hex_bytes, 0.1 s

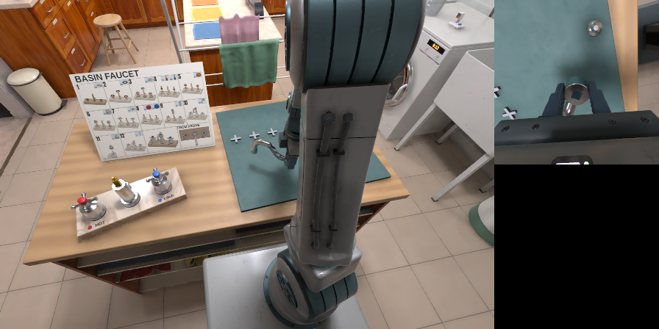R 136 578 444, 0 100 0, 3 0 -100, 35. Base. Camera 681, 0 80 59, 100 0 0

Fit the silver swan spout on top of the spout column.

73E8127D88037F6718C5F800800800
